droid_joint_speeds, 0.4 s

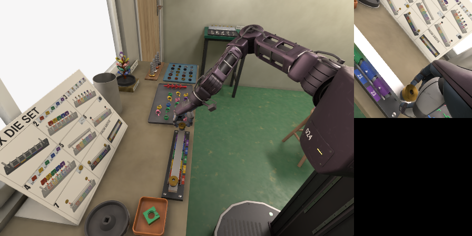R joints 105 61 -127 122 45 -46 69, 473 -203 69, -1 -1 -100, 98 21 -1, 23, tips 13 15 104, 12 63 105, 5 37 62, -8 34 55, -18 33 50. Torso joints 603. Camera 444 370 568, 7 -77 -63, -99 -12 3

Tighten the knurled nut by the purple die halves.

[-0.06, 0.04, 0.07, -0.01, 0.06, 0.03, -0.17, 0.83, 0.000, 0.006, 0.000, 0.000, -0.009, 0.000, 0.000, 0.000, 0.000, 0.000, 0.000, 0.000, 0.000, 0.000, 0.000, 0.000]
